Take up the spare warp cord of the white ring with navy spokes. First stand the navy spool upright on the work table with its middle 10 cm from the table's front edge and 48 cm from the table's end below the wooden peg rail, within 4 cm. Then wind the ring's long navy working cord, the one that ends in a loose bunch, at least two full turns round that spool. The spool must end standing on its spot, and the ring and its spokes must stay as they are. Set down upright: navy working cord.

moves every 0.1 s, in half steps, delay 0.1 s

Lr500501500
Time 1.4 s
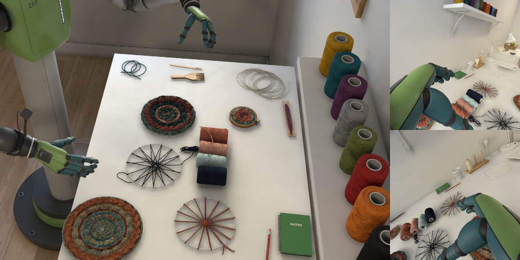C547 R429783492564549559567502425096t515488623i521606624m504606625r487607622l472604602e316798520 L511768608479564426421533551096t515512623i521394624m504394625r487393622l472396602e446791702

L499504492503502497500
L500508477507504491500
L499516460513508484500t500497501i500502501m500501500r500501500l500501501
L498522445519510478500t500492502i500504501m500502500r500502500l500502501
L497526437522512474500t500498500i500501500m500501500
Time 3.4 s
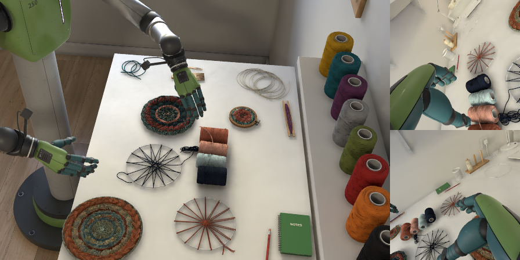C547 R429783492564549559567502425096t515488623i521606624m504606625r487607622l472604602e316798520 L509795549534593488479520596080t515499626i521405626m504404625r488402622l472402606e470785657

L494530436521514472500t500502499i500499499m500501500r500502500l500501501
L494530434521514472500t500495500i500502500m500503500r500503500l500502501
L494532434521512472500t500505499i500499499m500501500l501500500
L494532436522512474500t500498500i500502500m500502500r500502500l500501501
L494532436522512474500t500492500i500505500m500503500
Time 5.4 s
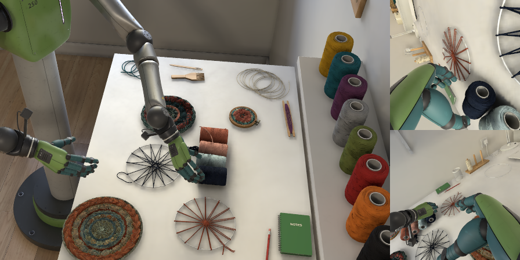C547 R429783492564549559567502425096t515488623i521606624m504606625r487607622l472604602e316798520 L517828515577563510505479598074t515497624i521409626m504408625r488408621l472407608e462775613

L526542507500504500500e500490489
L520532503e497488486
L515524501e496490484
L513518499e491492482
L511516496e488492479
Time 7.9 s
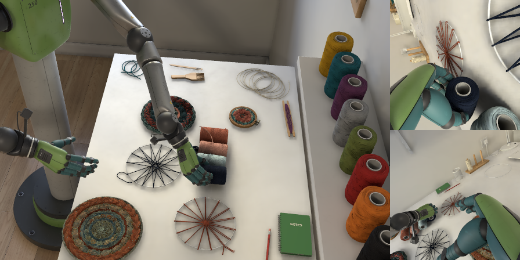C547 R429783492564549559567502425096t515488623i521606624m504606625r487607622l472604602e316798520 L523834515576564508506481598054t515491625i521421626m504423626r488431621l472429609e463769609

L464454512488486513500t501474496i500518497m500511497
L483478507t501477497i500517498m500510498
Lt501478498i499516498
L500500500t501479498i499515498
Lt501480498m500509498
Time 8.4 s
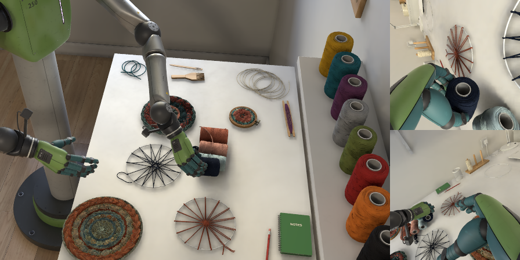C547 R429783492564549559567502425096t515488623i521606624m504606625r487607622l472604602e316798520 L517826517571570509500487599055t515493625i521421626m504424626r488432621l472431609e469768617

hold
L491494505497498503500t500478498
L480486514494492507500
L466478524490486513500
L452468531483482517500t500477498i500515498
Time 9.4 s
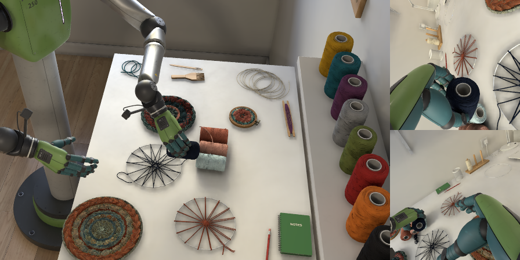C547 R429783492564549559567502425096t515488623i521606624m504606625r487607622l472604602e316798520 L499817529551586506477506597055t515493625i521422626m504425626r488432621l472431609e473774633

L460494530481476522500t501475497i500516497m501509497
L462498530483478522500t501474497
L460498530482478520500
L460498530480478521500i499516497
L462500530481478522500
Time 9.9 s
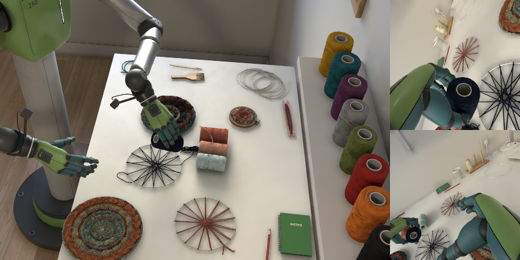C547 R429783492564549559567502425096t515488623i521606624m504606625r487607622l472604602e316798520 L487816537532595498454517587055t515493624i522422626m505425626r488432621l472431609e470783643

L462500530483476522500
L462500530482478520500
L460500530480478521500
L460500530480478521500t501473497m500510498e473528534
L462502530483478522500e473526534
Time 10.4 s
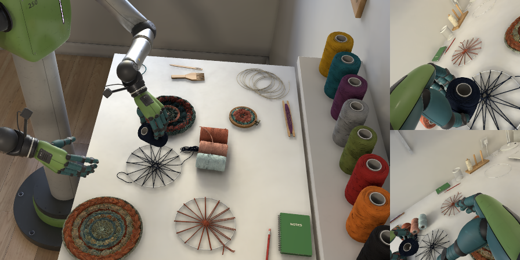C547 R429783492564549559567502425096t515488623i521606624m504606625r487607622l472604602e316798520 L476816545514598485433521571055t515493624i521422626m504425626r488432621l472431609e463792653

L462502530481478522500e468528534
L460500530480478521500
L460500530482478520500m500509497
L460502530483478522500
L460502530481478522500
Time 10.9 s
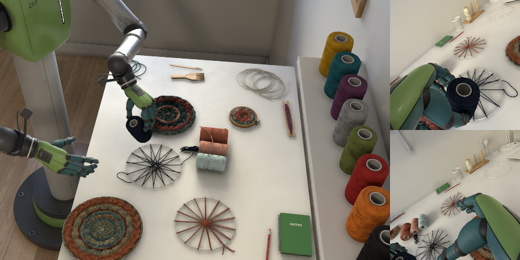C547 R429783492564549559567502425096t515488623i521606624m504606625r487607622l472604602e316798520 L465816553500595468416517552055t515493624i521422626m504425626r488432621l472431609e453800662

L459504533480478521500
L455508534480478521500e448522544
L450518537480478521500e442520548
L445528541482478520500e429518555
L452538536485482517500e436512551
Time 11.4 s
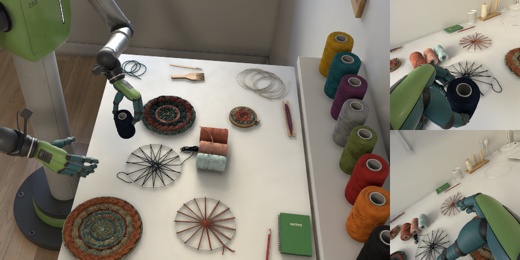C547 R429783492564549559567502425096t515488623i521606624m504606625r487607622l472604602e316798520 L452819562490586449405507530055t515493624i521422626m504425626r488432621l472431609e438806674

L470546522491490510500
L488538509
hold
hold
L500498500
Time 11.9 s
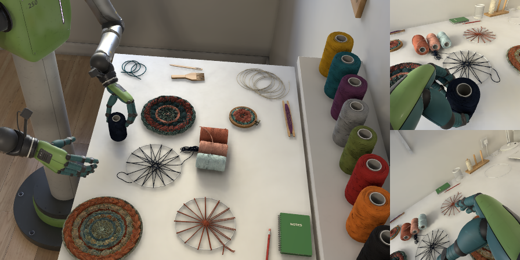C547 R429783492564549559567502425096t515488623i521606624m504606625r487607622l472604602e316798520 L446827566488582444403503524055t515493624i521422626m504425626r488432621l472431609e428808683

Lt502475497m500509498
L502502499
L504506499
L506508498t502473497
L506508498
L506510498
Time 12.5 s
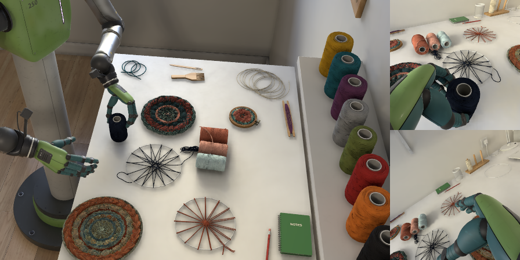C547 R429783492564549559567502425096t515488623i521606624m504606625r487607622l472604602e316798520 L447828566488582444403503524055t515493624i521422626m504425626r488432621l472431609e428808683

L504510499
L504508499t501475497
L502508499i500515497
L500510500
L498510501
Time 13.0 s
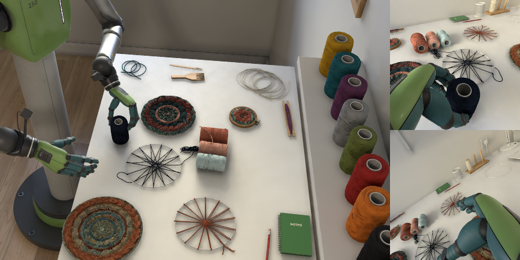C547 R429783492564549559567502425096t515488623i521606624m504606625r487607622l472604602e316798520 L448831565488582444403503524055t514493624i521422626m504425626r488432621l472431609e428808683

L500498500
hold
hold
hold
hold
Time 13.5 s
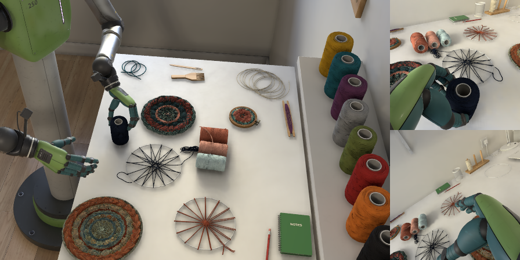C547 R429783492564549559567502425096t515488623i521606624m504606625r487607622l472604602e316798520 L448831565488582444403503524055t514493624i521422626m504425626r488432621l472431609e428808683

L500500500
Lt502475497
Lt502480499i499510499m500505499r499496501l500496501
Lt501493500i500498500m500494499r499486501l500489501
Lt501503500i500488500m500485499r500482501l500480500
Lt500506500i500487500m500485500r500480499l500480498
Lt500508500i500488499m500488500r500487499
Li500495500m500495500
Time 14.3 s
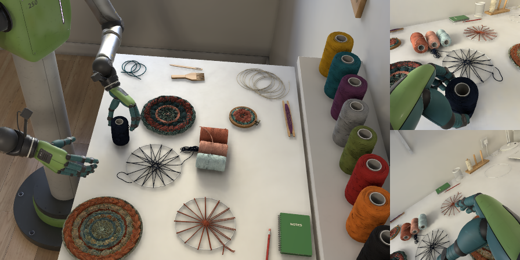C547 R429783492564549559567502425096t515488623i521606624m504606625r487607622l472604602e316798520 L448831565488582444403503524071t515496625i521410626m504410626r487412622l472409609e428808683

Lt500501500i500499500r500497500l500498499
hold
L500490504
L502478510l501500500
L505462518
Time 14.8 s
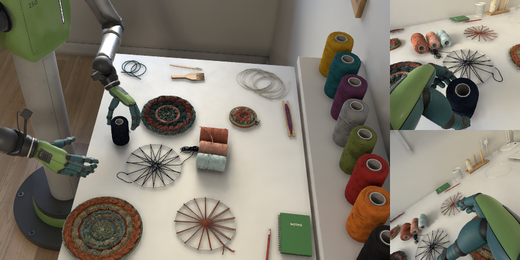C547 R429783492564549559567502425096t515488623i521606624m504606625r487607622l472604602e316798520 L448830566489582444403503524077t515499625i521407626m504407626r487407622l472406607e428808683

L505450524
L507438529e522486517
L506432532e527486515
L504452522l499499500
hold
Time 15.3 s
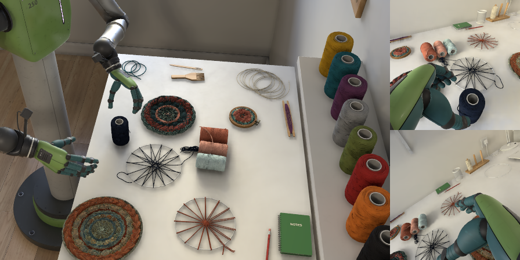C547 R429783492564549559567502425096t515488623i521606624m504606625r487607622l472604602e316798520 L449814573489582444403503524076t515499625i521407626m504407626r487407622l473406607e432805687

hold
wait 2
Lt500501500i499499500m500504499
Lt500505500i498495500m500522493r500512498l501505502
Lt500509499i496490499m501539477r501535486l504529502
Lt500511499i495489498m502542462r502549463l507552485
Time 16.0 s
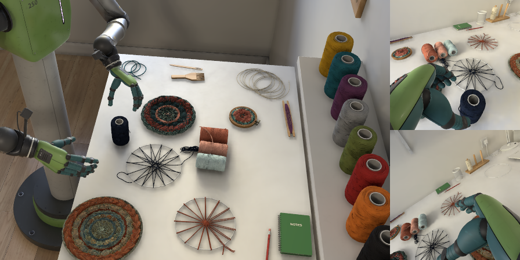C547 R429783492564549559567502425096t515488623i521606624m504606625r487607622l472604602e316798520 L449814573488582444403503524075t515500625i520405626m504414624r487409622l472406608e433805687

Lt500509498m502527461r503538451l506549461
Lr502518463l504526452
Lm501503489l501504470
Lm500501494l499497488
Lt500501500m500500495r500500498l500499497
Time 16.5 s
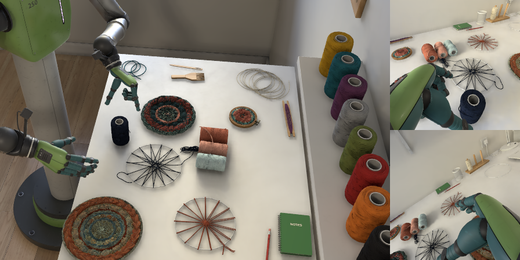C547 R429783492564549559567502425096t515488623i521606624m504606625r487607622l472604602e316798520 L449814573488582444403503524071t515512623i515394624m506457579r490460571l479462564e433805687

Lr500500496l500500496
Lt500498501i500503501r500500496
L506498498501502497500t501487502i500511502l500500498
L513496495506508493500t501483502i500516502
L522496491512514487500t500486501i500514501
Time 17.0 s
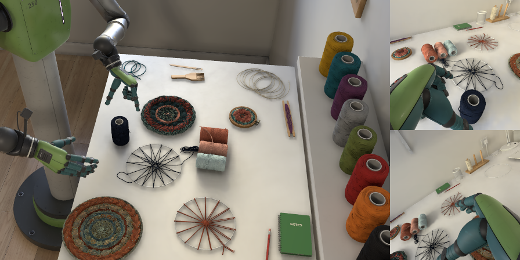C547 R429783492564549559567502425096t515488623i521606624m504606625r487607622l472604602e316798520 L449814573489582444403503524070t515512623i515396624m506456574r490460567l479461560e434805687

L530496488516520481500t500490500i500511500
L535492486517522476500t500490499i500510499
L535492486517524476500t500489500i500510500
L535494484517524478500t500489500i500511500
L535492484517522478500t500490500i500512500
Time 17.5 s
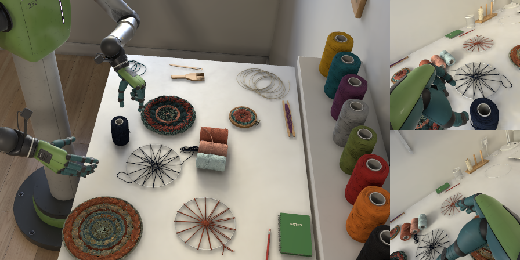C547 R429783492564549559567502425096t515488623i521606624m504606625r487607622l472604602e316798520 L458812570495591458411515543036t515489624i515419625m506456574r490460566l479461559e446800683

L535492486517522476500t500491500i500512500
L534494487518524476500t500491500i500513500e548470486
L533494485518524476500t500490500i500505500e547468484
L535494484517524476500t500490500i500506500
L534494487517524478500t500495498i501507498r500500499
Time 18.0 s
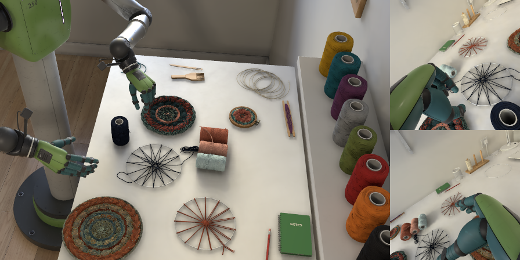C547 R429783492564549559567502425096t515488623i521606624m504606625r487607622l472604602e316798520 L468811567509596474427524564013t515474625i515436626m506457574r490460566l479461559e458793678

L534494487517524478500t501486495i503519494m500500498r500500497l500500498
L533496485517522476500t500500499i500501500m500500501r500499500l501500500
L535498484517522476500t500492498i500505498m500500499r500499499l500500499
L535504484517524476500t499506503i498491503m500500501r500500501l500500501
L535512486517524476500t500502501i500499500
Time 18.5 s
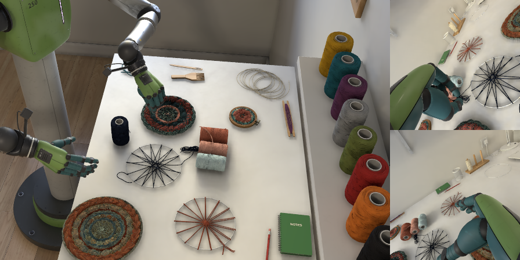C547 R429783492564549559567502425096t515488623i521606624m504606625r487607622l472604602e316798520 L478810563526596487449525582000t516464622i517445624m506457574r490460565l479461559e467786673

L537522486517522478500t501495499i501505499m500500498r500500499l500500499
L539528485519522478500t500501501i499496501m500500501r500500501l500500501
L537532486517524476500m500500501
L537532486517524476500
L537534486517524476500
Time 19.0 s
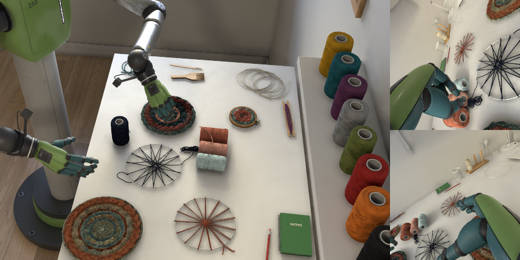C547 R429783492564549559567502425096t515488623i521606624m504606625r487607622l472604602e316798520 L489815560544590495474518595001t515465624i516442625m506456574r490460566l478461559e472781670

L538532483517524476500
L539534485517524478500
L537538486517522478500e514482480
L536554488514518480500
L533576491509514486500
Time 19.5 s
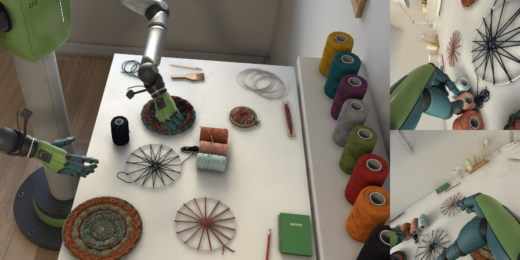C547 R429783492564549559567502425096t515488623i521606624m504606625r487607622l472604602e316798520 L500825555562579498498505600004t515467625i516440625m506456575r490460566l478461560e476777665

L520568497
L508532499
hold
L498500501500500500500
hold
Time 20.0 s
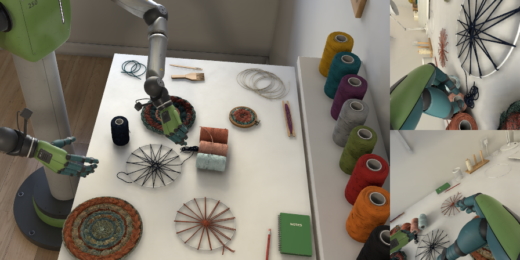C547 R429783492564549559567502425096t515488623i521606624m504606625r487607622l472604602e316798520 L505836554567575497504500600004t515467625i516440625m506456575r490460566l478461560e474780662

L504504500
L511512500
L514522499
L515528501
L513528501
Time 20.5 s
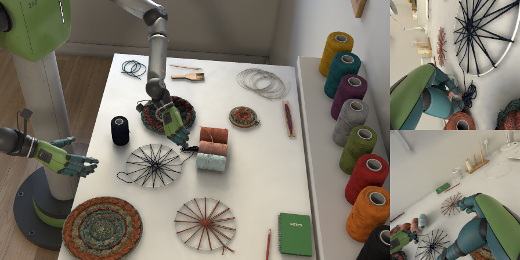C547 R429783492564549559567502425096t515488623i521606624m504606625r487607622l472604602e316798520 L507839554567575497504500600004t515467625i516440625m506456575r490460566l478461560e473780661

L509524501
L504516500
hold
hold
hold
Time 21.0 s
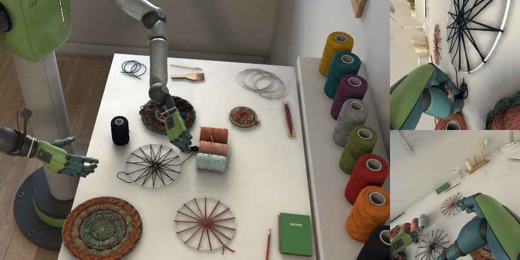C547 R429783492564549559567502425096t515488623i521606624m504606625r487607622l472604602e316798520 L509844554567574497504500600004t515467625i516440625m506456575r490460566l478461560e472782660

L500502500
L502506499
L504506499
L504506499
L504506499
L503506497
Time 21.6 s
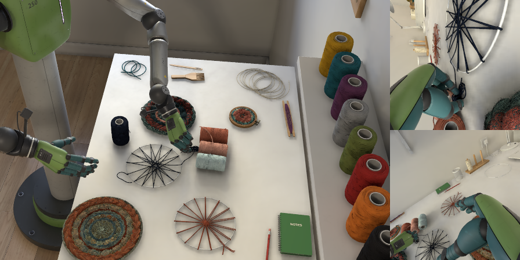C547 R429783492564549559567502425096t515488623i521606624m504606625r487607622l472604602e316798520 L510846554567574497504500600004t515467625i516440625m506456575r490460566l478461560e472782660

L504508499
L500500500
L499500503
hold
Li500498501
hold
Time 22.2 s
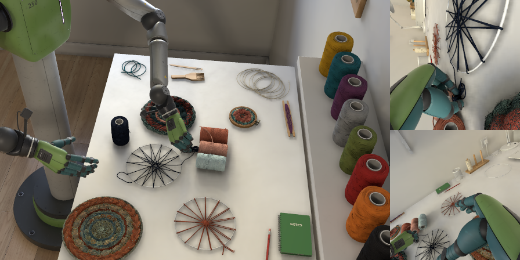C547 R429783492564549559567502425096t515488623i521606624m504606625r487607622l472604602e316798520 L510846554567574497504500600004t515467625i516440625m506456575r490460566l478461560e472782659

Li500498501
Lt500498500i500500501
Lt500494500i500505500
Li501506500
Lt500494500i501507500
Lt500494500i501508499
Lt500494500i501508498
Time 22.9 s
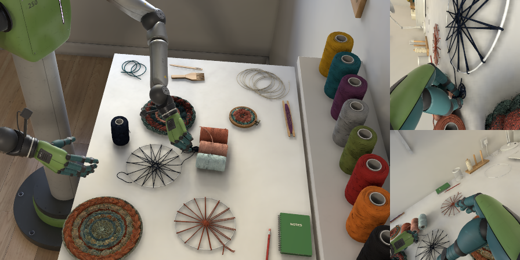C547 R429783492564549559567502425096t515488623i521606624m504606625r487607622l472604602e316798520 L510846554567574497504500600000t515462625i516444627m506456575r490460566l478461560e472782659

Lt500493499i501509497
Lt500492499i500504499
Lt501493497i501508497m500500499r500500499l501500499
Lt502487495i503515495m500500497r500500497l501500497
Lt502480492i504522491
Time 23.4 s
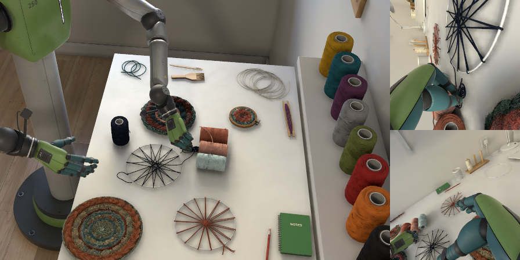C547 R429783492564549559567502425096t515488623i521606624m504606625r487607622l472604602e316798520 L510846554567574497504500600000t515459626i516446626m506456574r490460566l479461559e472782659

Lm500500497r500500497
Lm500500497r500500497l501500497
Lm500500497r500500497
Lm500500497r500500497
Lm500500497r500500497l500500498
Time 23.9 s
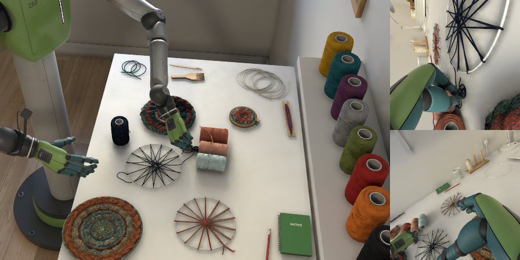C547 R429783492564549559567502425096t515488623i521606624m504606625r487607622l472604602e316798520 L510846554567574497504500600000t514457625i517447626m506456569r491460561l479461555e472782659

Lm500500497l500500498
Lm500500497r500499497
Lm500500497l500499498
L501498502
L499492503m500499498r499499499
L498482501l500499499
L496472500r499499499
